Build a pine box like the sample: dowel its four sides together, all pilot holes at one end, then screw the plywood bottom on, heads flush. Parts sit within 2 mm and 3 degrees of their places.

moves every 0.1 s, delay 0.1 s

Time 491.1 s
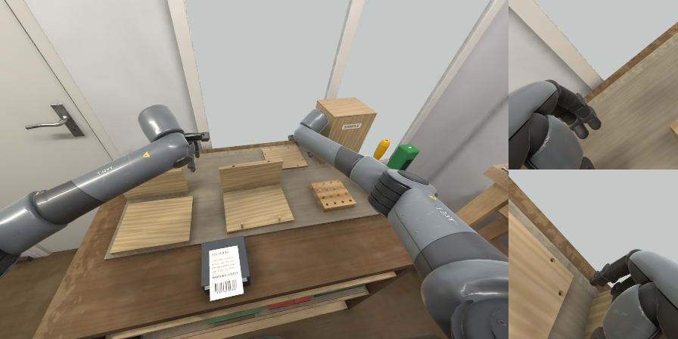C543 R562627428528596508492494599069t516487622i529601625m506544575r487540566e577577313 L449602370501600501515501401050t516486624i527420625m506420625r484420621e392573278 E492543

R501502500 L449504496
R501502500 L449503496
R501504500 L451503496
R501512500 L458503497
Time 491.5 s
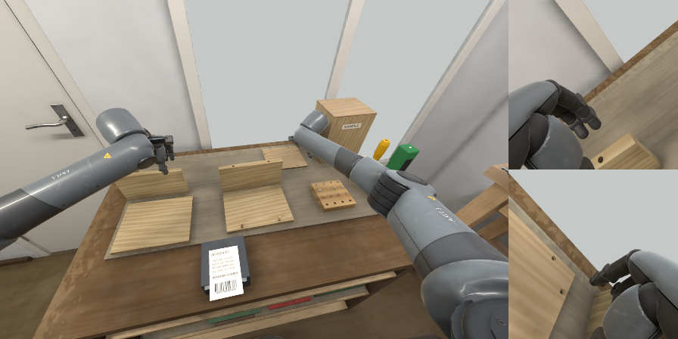C543 R562628428528596508492494599069t516487622i529601625m506544575r487540566e576577313 L427603368500600501515501401050t516486624i527420625m506420625r484420621e383569266 E492543

R502519500 L467502498
R502519500 L481501499499500500500
R501514500 L494500500
R500508500
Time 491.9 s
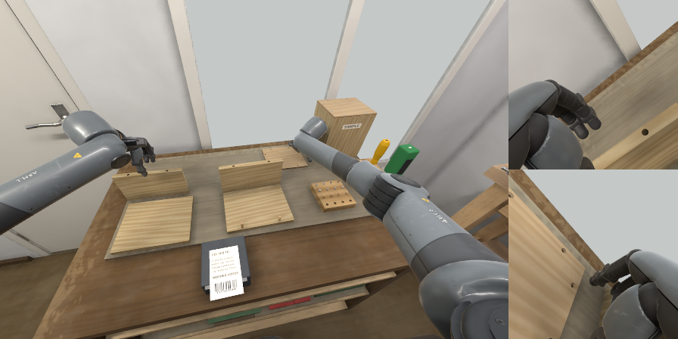C543 R563634428528596508492494600069t516487622i529601625m506544575r487540566e575580313 L413604367501600500515500401050t516486624i527420625m506420625r484420621e380567259 E492543

R500503500
hold
hold
hold
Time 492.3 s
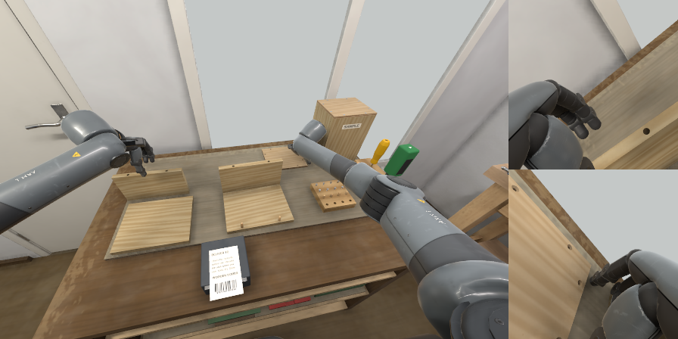C543 R563636428528596508492494599069t516487622i529601625m506544575r487540566e573580313 L413604367500600500515500401050t516486624i527420625m506420625r484420621e380567259 E492543

hold
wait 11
R500502500 L500516499t500496500i500503500m500503500r500503500
R499504500 L500533499t500494500i500505500m500506500r501508500
R495504500500500501500 L500540499r500505500
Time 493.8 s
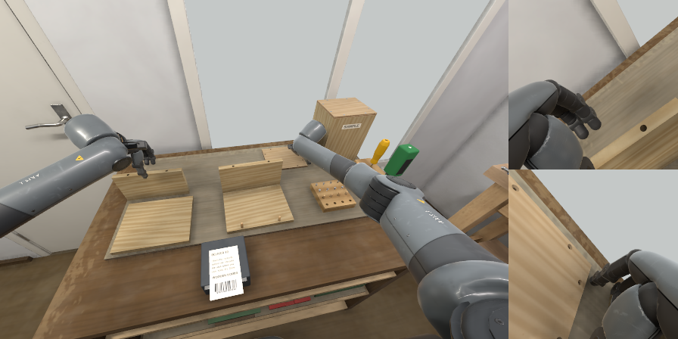C543 R563637428528596508492494599069t516487622i529602625m506544575r487540566e573581313 L413609367500600500515500401047t516485624i526422625m506421625r485421621e380568259 E492543

R489502499499498503500e499497501 L500536500t500495500i499506500m500506500r500505500e502512497
R483500499498495507500t501500500e500496502 L500531500t500496500i499506500m500505500r500504500e502510498
R479500500498493511500 L501524500t500496500e502509499
R475500500497492513500i500504498 L501513500t501495499i500504499m500502499
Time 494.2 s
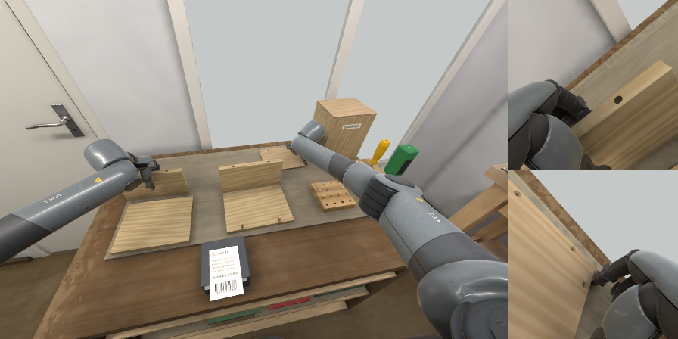C543 R557638428521597507488495599070t516487622i529602625m506544575r487540566e572580314 L413624367501600500515500401034t516479624i526429625m506429625r485428621e381573258 E492543

R473500498496492513500i500505498 L500505500t501486497i499508498m500505499r500501500
R471500496496492513500i500506498 Lt500499500i500499500m500501500
R472501494495493513500 Lt500503501i500498501
R471501493495493513500t501501500 Lm500498500
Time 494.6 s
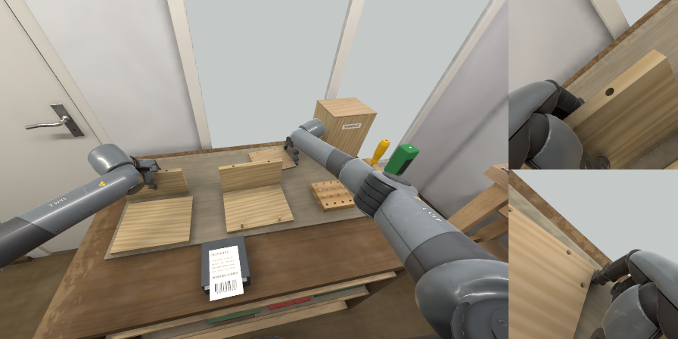C543 R545638427501600503476497597071t517487622i529605624m506544575r487540566e570579315 L413626367500600500515500401023t517471623i525433624m506432624r485429621e381575258 E492543

R471500493495494512500i500501500 Li500499500
R471500492495495512500i500498500 Lm500499500
R471501490496497511500t501500500i500498501
R472501488496499510500
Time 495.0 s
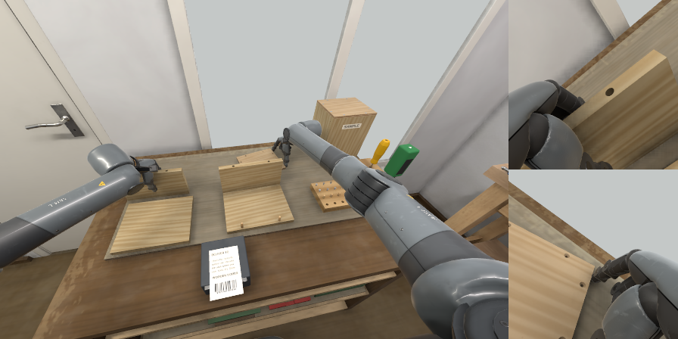C543 R532638423483598495469500595071t517488622i529606623m506544575r487540566e565578316 L413626367500600500515500401029t517476624i526431625m506430624r485430621e381575258 E492543

R473501487496500509500
R474501487496501508500
R475501488496501507500
R479500490497500506500t499500500
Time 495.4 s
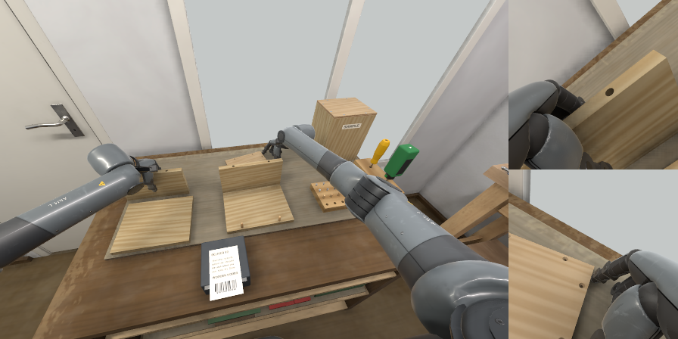C543 R519639417471595489469501595071t517487622i529606624m506544575r487540566e566582314 L413626367500600500515500401030t517477624i526430625m506430625r485430621e381575258 E492543

R486500492498500505500
R497498496
R506494501e506495501
R510488502
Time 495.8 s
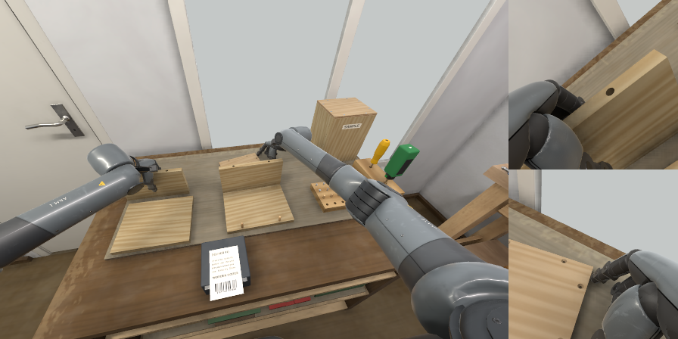C543 R515638415466593487469502595071t517487622i529606624m506544575r487540566e567584313 L413626367501600500515500401030t517477624i526430625m506430625r485430621e381575258 E492543

R511482502
R512475502
R512471502
R508480501
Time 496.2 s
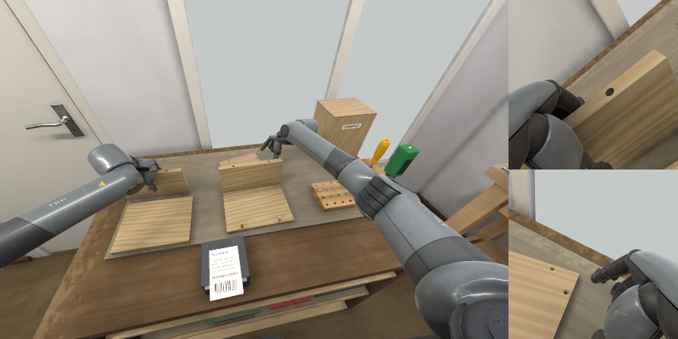C543 R520630416466593487469502595071t517487622i529605624m506544575r487540566e571581313 L413626367501600500515500401030t517477624i526430625m506430625r485430621e381575258 E492543

R503494500
hold
hold
hold
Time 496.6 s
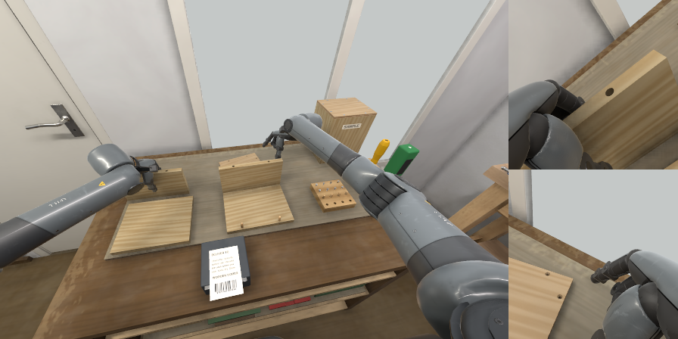C543 R521627416466593487469502595071t517487622i529605624m506544575r487540566e573580314 L413626367501600500515500401030t517477624i526430625m506430625r485430621e381575258 E492543

hold
hold
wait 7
R503500496501491497500
R506501492503481494500
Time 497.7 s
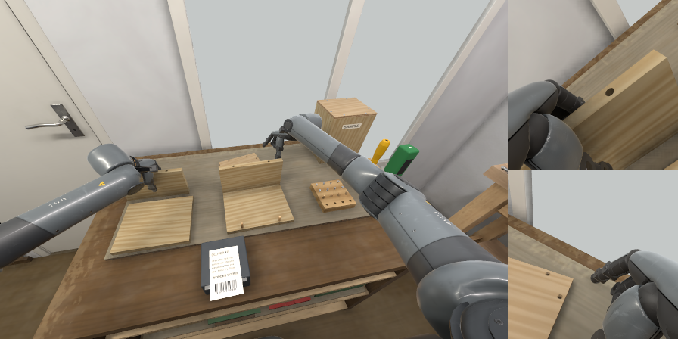C543 R521627416467593487468502595071t517487622i529605624m506544575r487540566e573580314 L413626367500600500515500401030t517477624i526430625m506430625r485430621e381575258 E492543

R508501491504477492500
R508501490504477491500
R508501490503477491500
R508502490503477491500
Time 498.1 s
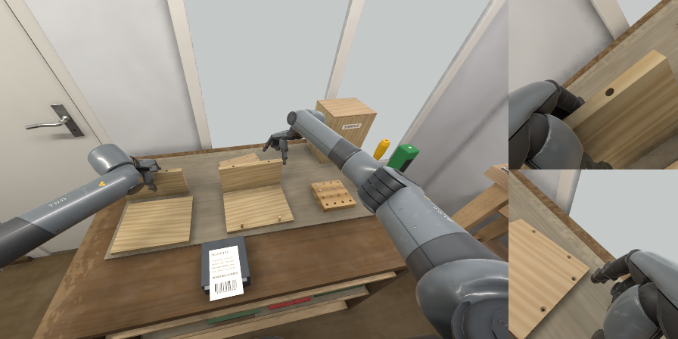C543 R525628412483597484439503579071t517487622i529605624m506544575r487540566e572577315 L413626367500600500515500401030t517477624i526430625m506430625r485430621e381575258 E492543

R507501490503477492500
R507502490503477492500
R507502490504477492500
R508502490504478491500
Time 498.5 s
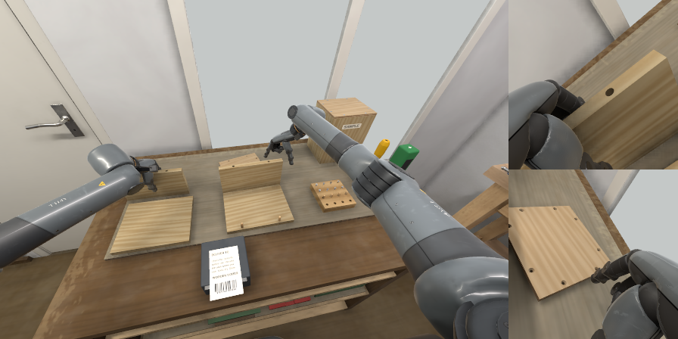C543 R529629407501599486416509554071t517487622i529605624m506544575r487540566e568574317 L413626367500600500515500401030t517477624i526430625m506430625r485430621e381575258 E492543

R508503489503478491500
R507505489503478491500
R506510491503482493500
R504514494502487495500
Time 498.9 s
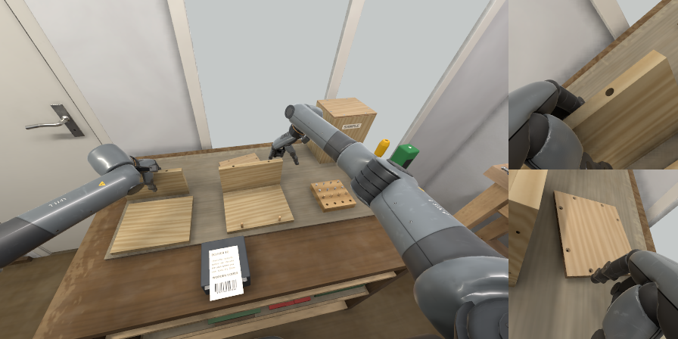C543 R533630403517598494405518525071t517487622i529605624m506544575r487540566e567573317 L413626367500600500515500401030t517477624i526430625m506430625r485430621e381575258 E492543

R499513495
R493508495500498499500
R490504493e506503498
R489501490
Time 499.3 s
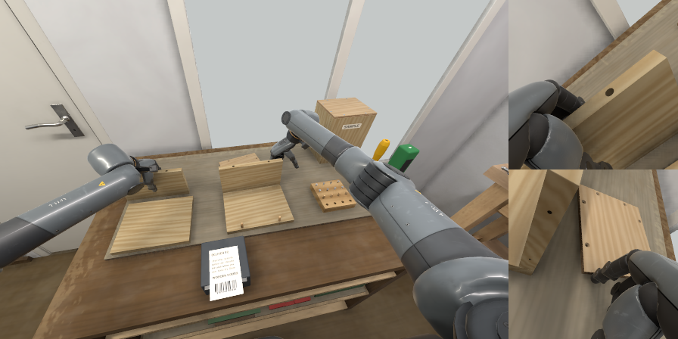C543 R532635401521598497404521517071t517487622i529605624m506544575r487540566e567575317 L413626367500600500515500401030t517477624i526430625m506430625r485430621e381575258 E492543

R489500488
R489500488
R488500489
R488500489
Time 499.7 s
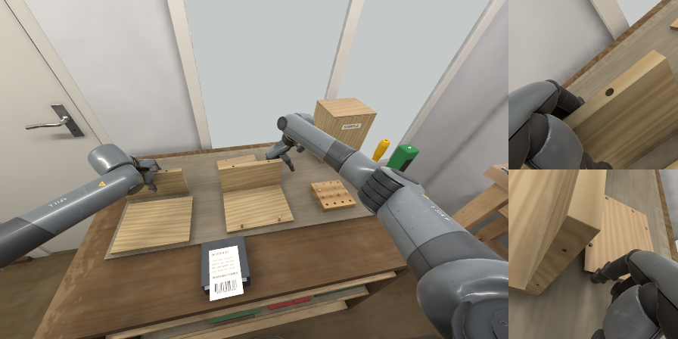C543 R527635397521598497404521517071t517487622i529605624m506544575r487540566e572577315 L413626367500600500515500401030t517477624i526430625m506430625r485430621e381575258 E492543

R489500489
R492499491
R501496498
R511491504
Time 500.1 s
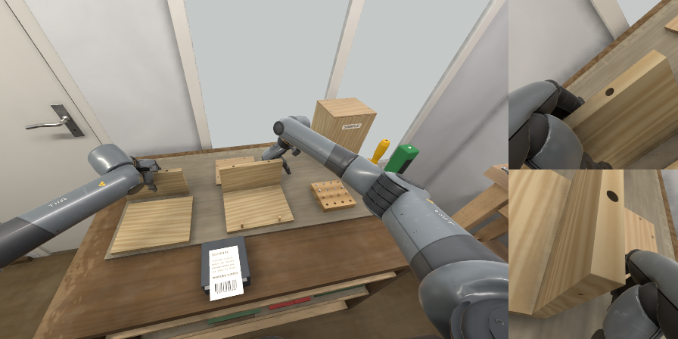C543 R523635393521598497404521517071t517487622i529605624m506544575r487540566e575579313 L413626367501600500515500401030t517477624i526430625m506430625r485430621e381575258 E492543

R517480505
R519471504
R512478502
R504492500
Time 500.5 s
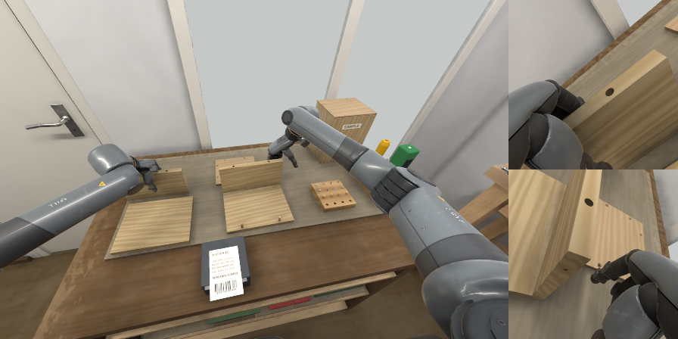C543 R530626395521598497404521517071t517487622i529605624m506544575r487540566e578576313 L413626367500600500515500401030t517477624i526430625m506430625r485430621e381575258 E492543

hold
hold
hold
hold
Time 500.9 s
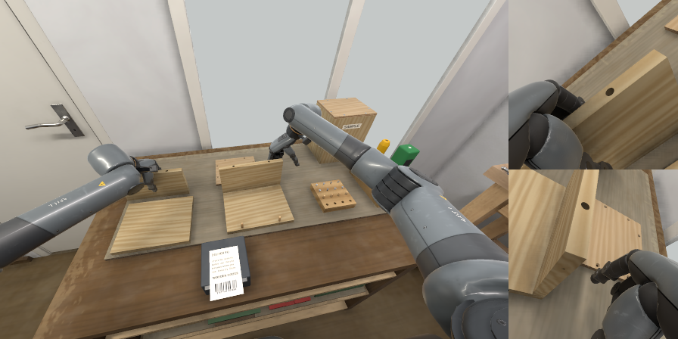C543 R530626395521598497404521517071t517487622i529605624m506544575r487540566e578575313 L413626367501600500515500401030t517477624i526430625m506430625r485430621e381575258 E492543

hold
hold
hold
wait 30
R502485498500501501500t500512502i499496501 Lt500494500i500505500m500505500r500505500
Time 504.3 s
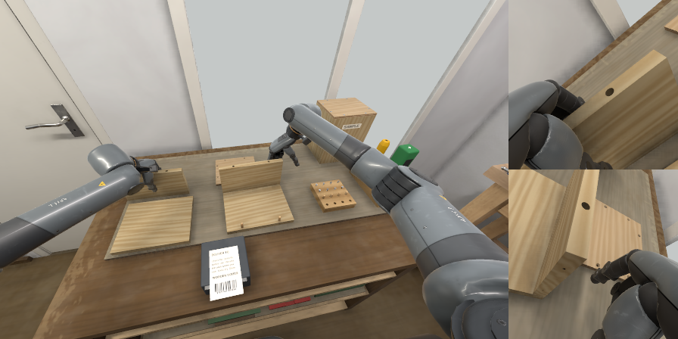C543 R530626395521598497404521517071t517487622i529605624m506544575r487540566e578575314 L413626367500600500515500401030t517477624i526430625m506430625r485430621e381575258 E492543

R504471496500502501500t500517500i499490501
R506465495501503501500t501518496i499489501 Lt500494500i500505500m500505500r500505500
R507466494501503501500t501514489i499488497e516487497 L500498499t500495500i500505500m500505500r500505500
R507467494500503501500t500513486i499489492 L500490499500501500500t500495500i500505500m500505500r500505500
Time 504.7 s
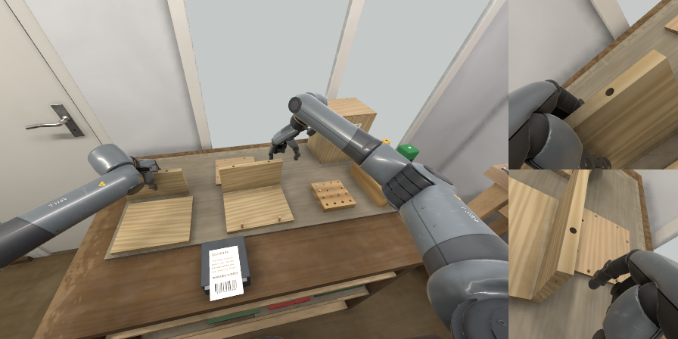C543 R532614393519598497404520521047t517505620i528594625m506544575r487540566e582573313 L413626367501600500515500401019t517471624i525436625m506435625r486435621e381575258 E492543

R507467493500503501500t500511489i499488487 L500481500500502500500t500495500i500505500m500505500r500505500
R509471491500503501500t500511494i499488487 L502473499500505500500t500500499m500505500r500506500
R511478489500503501500t500510498i499489491 L504469497500509500500t502482494i499510497m500505498r500506500
R514483486500503502500t500511499i499489496 L507472494501514500500t504464483i498519492m500508495
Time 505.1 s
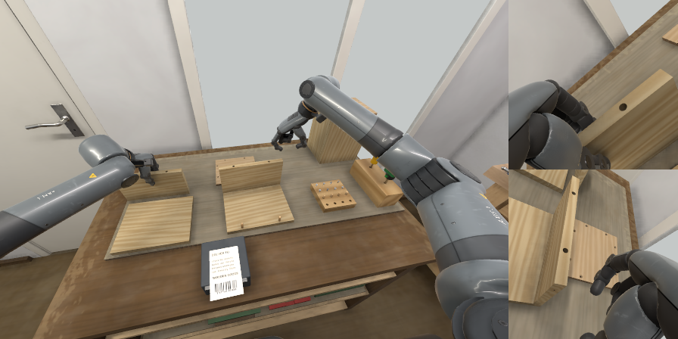C543 R535601390518598497405518525025t517520608i527578611m506544575r487540566e589568311 L414617366501600500510500400013t517469624i525439625m506440625r486441621e380572258 E492543

R516487484500503502500i499490499 L510482491500517500500t507453472i498526486m500512493r501508497
R518492483500504501500t500501500i500497500 L511490490500518500500t507455473r501509496
R519496482500504501500t501501499i500495498m500500499r500500499 L513494491500519500500i498528486m500513494r501510496
R522498479501506503500t500494500i500498500m500501500r500500501 L512497490500519500500t507456474r501510496
